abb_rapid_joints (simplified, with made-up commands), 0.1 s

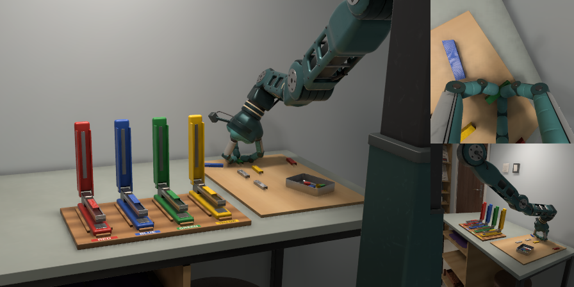R joints 9 49 39 34 -89 44, 684 -27 14, 44 -2 -90, 41 -89 22, 8, tips 0 -16 137, 5 3 136, -13 8 137. Torso joints 631. Base. Camera -759 659 473, 89 -38 -25, -39 -92 3
MoveAbsJ [9.0,48.5,38.7,33.8,-88.5,44.4], v10, fine, tool0;
g_MoveTo 8.1;
Set_thumb [0.0,-15.9,136.6];
Set_index [4.9,2.8,136.2];
Set_middle [-13.4,7.8,136.5];
Set_torso [630.7];
Set_base [0.0,0.0,0.0];

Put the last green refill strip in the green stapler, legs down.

MoveAbsJ [9.0,48.6,38.4,33.8,-88.4,44.3], v20, fine, tool0;
g_MoveTo 5.5;
Set_thumb [0.0,-15.0,135.3];
Set_index [4.1,2.0,135.0];
Set_middle [-12.4,6.8,135.2];
